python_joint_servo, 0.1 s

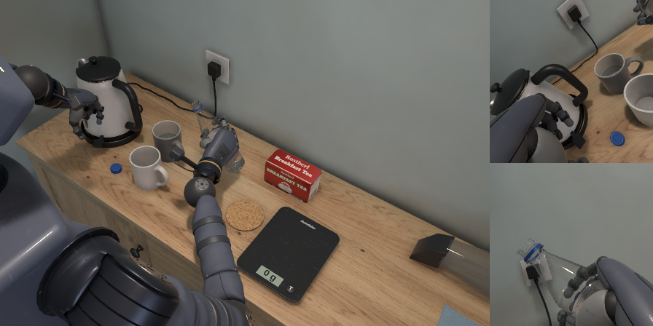R joints 26 10 -52 90 126 30 -48, 618 81 135, 58 75 -32, 77 -39 50, 9, tips 17 29 122, 21 59 122, 3 47 124, -12 55 120, -27 63 109. L joints 101 86 -112 140 47 -67 72, 414 313 154, 0 0 -100, -99 -13 0, 31, tips 15 -15 124, 15 -79 125, 7 -44 74, -10 -40 66, -21 -39 59. Torso joints 693. Camera -54 -470 902, 58 38 -72, 58 -81 3
right.servo_j([0.461, 0.180, -0.903, 1.566, 2.196, 0.522, -0.839])
right.gripper.move(0.009)
right.move_thumb(0.017, 0.029, 0.122)
right.move_index(0.021, 0.059, 0.122)
right.move_middle(0.003, 0.047, 0.124)
right.move_ring(-0.012, 0.055, 0.120)
right.move_little(-0.027, 0.063, 0.109)
left.servo_j([1.763, 1.496, -1.955, 2.441, 0.819, -1.174, 1.255])
left.gripper.move(0.031)
left.move_thumb(0.015, -0.015, 0.124)
left.move_index(0.015, -0.079, 0.125)
left.move_middle(0.007, -0.044, 0.074)
left.move_ring(-0.010, -0.040, 0.066)
left.move_little(-0.021, -0.039, 0.059)
torso.move(0.693)

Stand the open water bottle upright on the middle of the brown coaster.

right.servo_j([0.349, 0.244, -0.830, 1.695, 2.192, 0.535, -0.738])
right.gripper.move(0.000)
right.move_thumb(0.019, 0.057, 0.112)
right.move_index(0.021, 0.049, 0.119)
right.move_middle(0.005, 0.037, 0.119)
left.servo_j([1.763, 1.497, -1.955, 2.442, 0.818, -1.174, 1.255])
left.gripper.move(0.032)
left.move_thumb(0.016, -0.015, 0.124)
left.move_middle(0.007, -0.044, 0.073)
left.move_ring(-0.010, -0.040, 0.065)
left.move_little(-0.021, -0.039, 0.060)
